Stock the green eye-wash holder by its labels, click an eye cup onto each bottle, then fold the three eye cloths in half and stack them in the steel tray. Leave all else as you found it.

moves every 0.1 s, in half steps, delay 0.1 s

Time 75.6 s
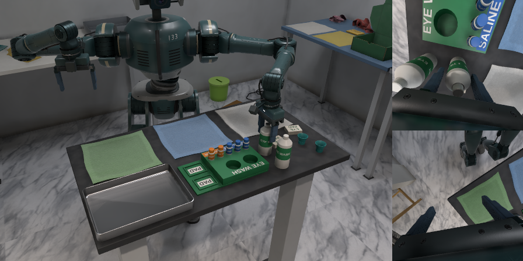C533 R392642546500600500600500506110e332614583 L566677514500600501458500591058e592619585

L500500500500500500494
hold
L500500500500500500494
hold
hold
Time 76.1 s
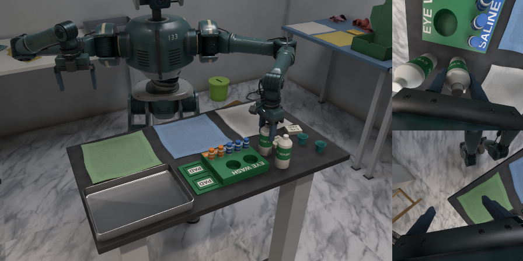C533 R392642546500600500600500506110e332614583 L566677515500600501458500591049e592619585

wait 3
L500490500
L500478500
L500462498
L498452496e498478498
L493454487e493482485
L488464475e488486475
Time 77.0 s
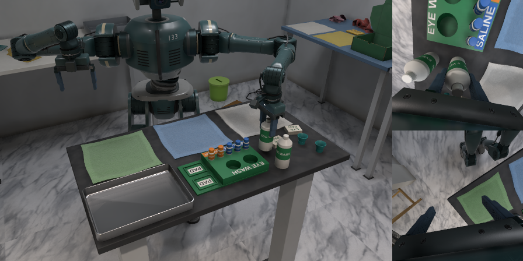C533 R392642546500600500600500506110e332614583 L566669514500600500458500591049e591615583

L483478465
L478486458
L474492456
L474496458
L472500462
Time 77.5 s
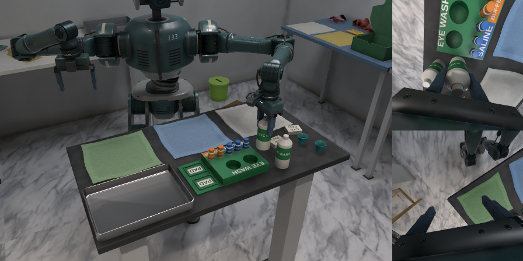C533 R392642546500600500600500506110e332614583 L561664505500600501458499591049e586614575

L467504465498500500500
L463506467
L463506471
L470506479
L478504484498500500500
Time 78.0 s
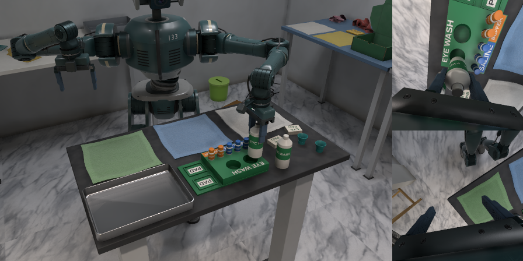C533 R392642546500600500600500506110e332614583 L552666496500600501458499591049e579614565

L489502491
hold
L500498500
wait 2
L500500500
L500504500
L500508498
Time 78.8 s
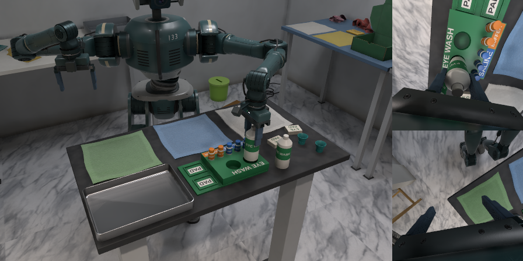C533 R392642546500600500600500506110e332614583 L549667493500600500458500591049e577614563

L500510498
L500510500
L500508502
L500508500
L500508500
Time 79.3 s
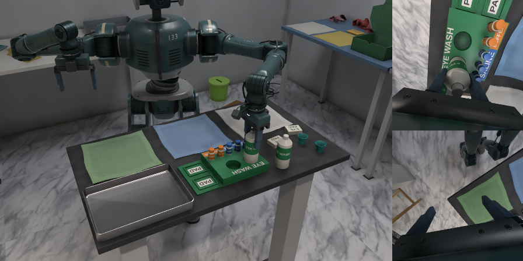C533 R392642546500600500600500506110e332614583 L549669493500600500458500591049e577615563

L498508500
L500508500
L500508500
L500510500
L500510500
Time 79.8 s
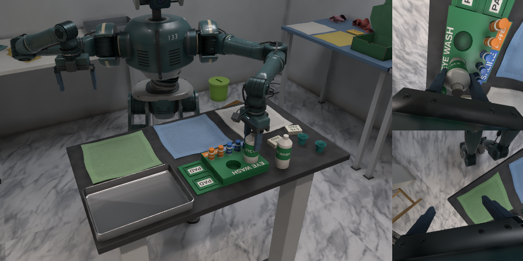C533 R392642546500600500600500506110e332614583 L549672493500600500458500591049e577616563

L500508500
L500508500
L498508500
L500508500
L500508500
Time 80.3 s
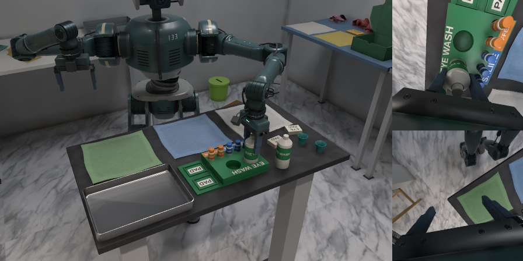C533 R392642546500600500600500506110e332614583 L549675493500600500458500591049e577617563

L500510500
L500498500
hold
hold
hold
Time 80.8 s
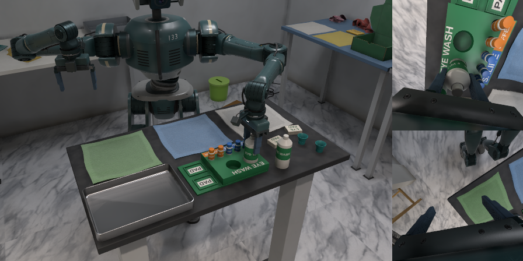C533 R392642546500600500600500506110e332614583 L549675493500600500458500591049e577617563

hold
hold
L500500500500502500517
hold
L500500500500500500500
hold
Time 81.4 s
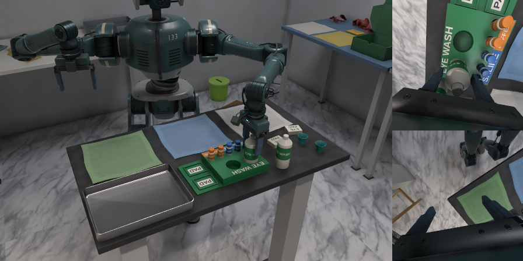C533 R392642546500600500600500506110e332614583 L549675493500600500458500591066e577617563

hold
hold
L500486502
L500468502
L500448500
L502436500500500500506
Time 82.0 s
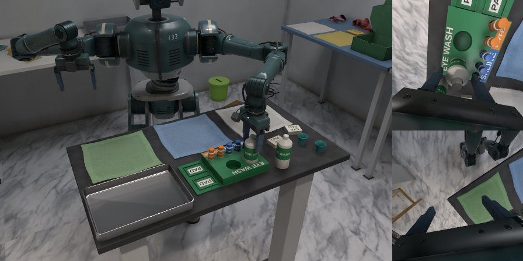C533 R392642546500600500600500506110e332614583 L549670493500600500458500591066e577616563

L508432499
L518442500
L540468502
L561494504
L571508505
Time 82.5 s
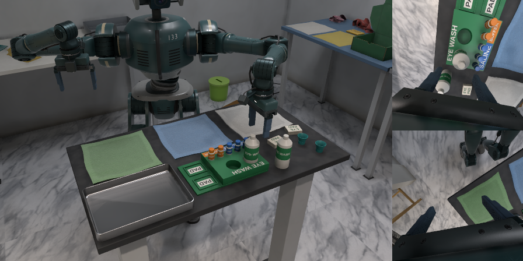C533 R392642546500600500600500506110e332614583 L556657493500600499458500591072e578611564

L571510505502500500500
L571510505
L569510505
L557508505
L538506502500498498500
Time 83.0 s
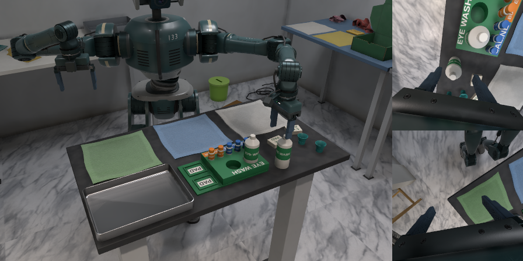C533 R392642546500600500600500506110e332614583 L575659495500600500458500591072e582613569

L520502500
hold
L500500500500500500500
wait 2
L500508500
L500518500
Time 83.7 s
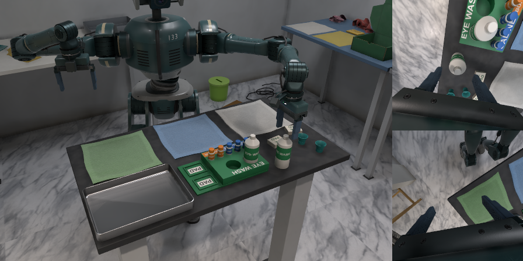C533 R392642546500600500600500506110e332614583 L578660495500600500458500591072e583613569

L500528500
L500534500
L500538500
L500540500
L500540500
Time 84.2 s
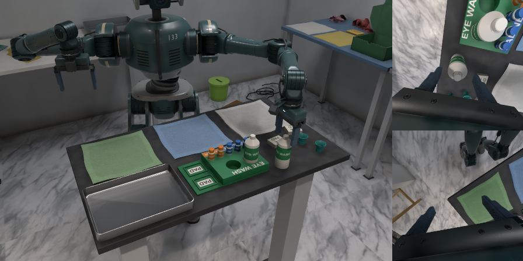C533 R392642546500600500600500506110e332614583 L578668495500600500457500590072e583616570

L502538500
L502530500
L500522500
hold
hold
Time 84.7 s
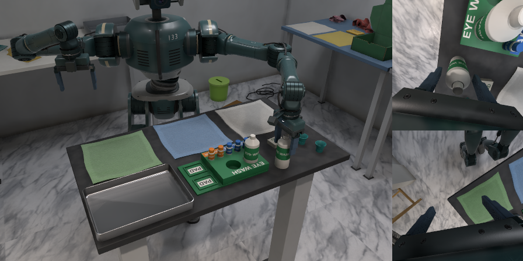C533 R392642546500600500600500506110e332614583 L578676495500600500457500590072e583619570

L500500500500502502500
hold
L500500500500500500500
hold
hold
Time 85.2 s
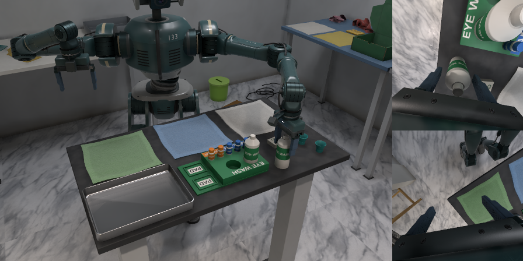C533 R392642546500600500600500506110e332614583 L578677495500600500458500591072e583620570

L500500500500500500494
hold
L500500500500500500494
L500500500500500500494
L500500500500500500494
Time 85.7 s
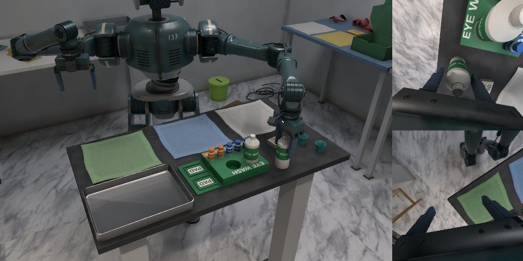C533 R392642546500600500600500506110e332614583 L578677495500600500458500591063e583619570

L500500500500500500494
L500500500500500500494
L500500500500500500494
L500500500500500500494
hold
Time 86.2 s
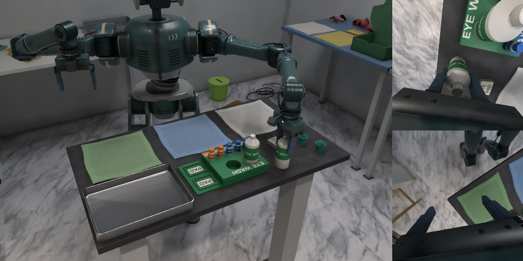C533 R392642546500600500600500506110e332614583 L578677495500600500458500591050e583619570

hold
L500500500500500500494
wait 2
L498488500e498488498
L496474498
L494456497
L494444499
L494440499
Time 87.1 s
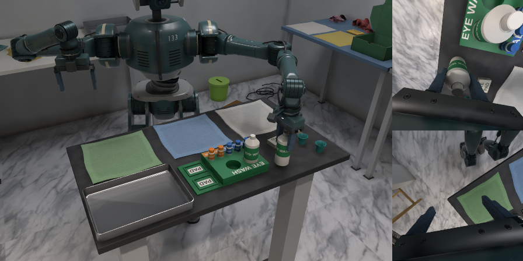C533 R392642546500600500600500506110e332614583 L577672495500600500458500591049e583617569

L492440499
L492442499
L492444499
L492442499
L492442499
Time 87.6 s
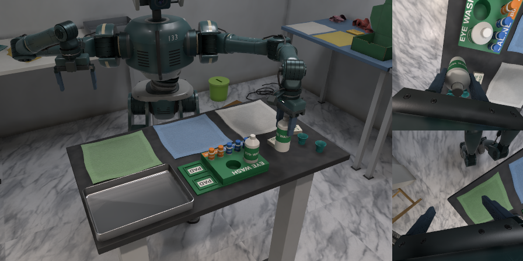C533 R392642546500600500600500506110e332614583 L576656494500600500458500591049e581611568

L490442499
L486444497
L473456493
L461472490
L451486489
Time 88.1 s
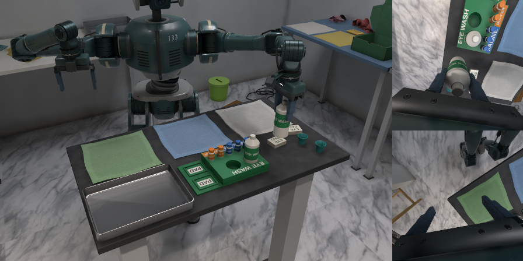C533 R392642546500600500600500506110e332614583 L572642494499600500458500591049e578606566

L445494487
L443498487
L445500487
L445500487
L445498487
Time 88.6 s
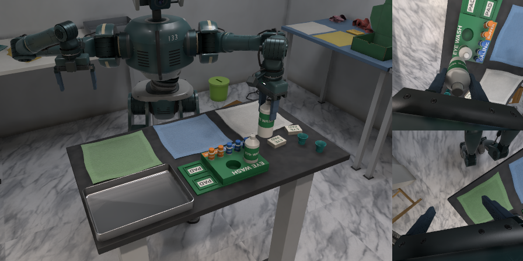C533 R392642546500600500600500506110e332614583 L556640490500600500458499591049e572604560

L445498487
L445498487
L443500487e474488482
L447502489e476492484
L453514490
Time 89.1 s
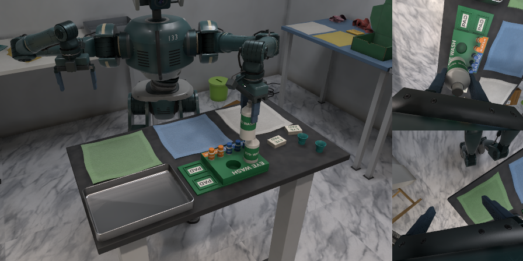C533 R392642546500600500600500506110e332614583 L542640487499600501458499591049e566603555

L463532491
L480544496
L494552499498500500500
L500556500
L500556502
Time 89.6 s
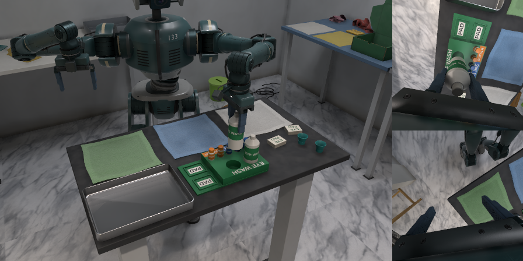C533 R392642546500600500600500506110e332614583 L534651485499600500458500591049e565608553

L498554502
L498554500
L500544500
L500530500
L500514502
